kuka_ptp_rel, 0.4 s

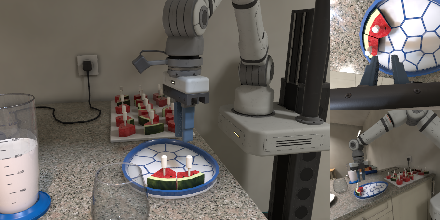R joints -51 36 79 0 65 37, 451 479 112, 1 0 -100, 24 -97 0, 22. Torso joints 466. Camera 581 1024 323, -16 -95 -28, -99 17 -1

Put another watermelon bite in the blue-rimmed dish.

PTP_REL {A1 6.77, A2 -8.30, A3 13.86, A4 0.29, A5 -5.50, A6 -9.47}
GRIP(27.8)
